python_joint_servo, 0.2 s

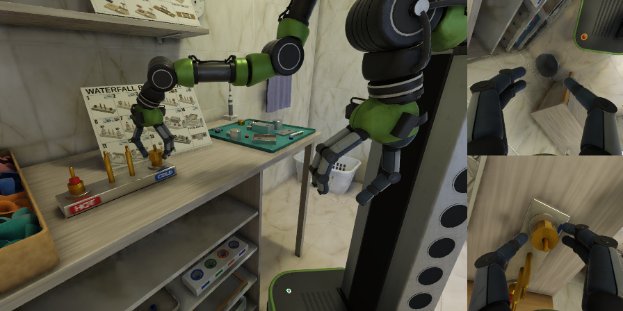R joints -13 16 75 -19 -58 -148, 607 -131 78, -6 0 -100, -97 25 5, 54, tips 0 -36 145, 12 34 146, -12 35 146. L joints 0 -44 136 0 -110 0, 210 220 132, 37 0 -93, -93 0 -37, 60, tips 0 39 145, 12 -38 146, -12 -38 146. Torso joints 768. Base. Camera 393 521 314, -4 -93 -36, -100 5 -2
right.servo_j([-0.222, 0.279, 1.301, -0.336, -1.019, -2.578])
right.gripper.move(0.054)
right.move_thumb(0.000, -0.036, 0.145)
right.move_index(0.012, 0.034, 0.146)
right.move_middle(-0.012, 0.035, 0.146)
left.servo_j([0.002, -0.766, 2.369, 0.002, -1.915, -0.006])
left.gripper.move(0.060)
left.move_thumb(0.000, 0.039, 0.145)
left.move_index(0.012, -0.038, 0.146)
left.move_middle(-0.012, -0.038, 0.146)
torso.move(0.768)
base.move(0.000, 0.000, 0.000)

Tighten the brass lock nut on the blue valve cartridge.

right.servo_j([-0.193, 0.257, 1.331, -0.179, -0.944, -2.844])
right.move_thumb(0.000, -0.037, 0.146)
left.servo_j([0.000, -0.767, 2.369, 0.001, -1.915, -0.004])
left.move_index(0.012, -0.039, 0.147)
left.move_middle(-0.012, -0.039, 0.147)
